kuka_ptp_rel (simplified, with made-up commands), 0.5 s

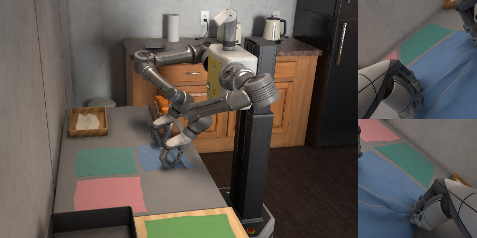R joints 93 4 -86 100 -127 94 -63, 421 182 19, 1 -1 -100, 100 0 1, 0, tips 17 40 135, 26 54 136, 10 57 137, -11 52 132. L joints 41 102 -66 140 -144 46 -102, 402 371 14, 3 0 -100, -100 0 -3, 10, tips 18 -43 129, 23 -64 132, 6 -73 133, -11 -75 131. Torso joints 640. Base. Camera 728 1896 853, -21 -90 -38, -98 21 3

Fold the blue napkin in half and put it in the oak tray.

R: PTP_REL {A1 0.02, A2 -0.07, A3 0.00, A4 -0.03, A5 0.00, A6 0.05, A7 0.02}
L: PTP_REL {A1 -0.29, A2 0.44, A3 -0.04, A4 0.37, A5 -0.40, A6 -0.24, A7 0.37}
L: GRIP(47.7)
L: SET_thumb({thumb_x -4.1, thumb_y 38.6, thumb_z 11.9})
L: SET_index({index_x 2.7, index_y -25.1, index_z 6.6})
L: SET_middle({middle_x 0.0, middle_y -11.2, middle_z 3.4})
L: SET_ring({ring_x 0.0, ring_y -5.5, ring_z 0.0})
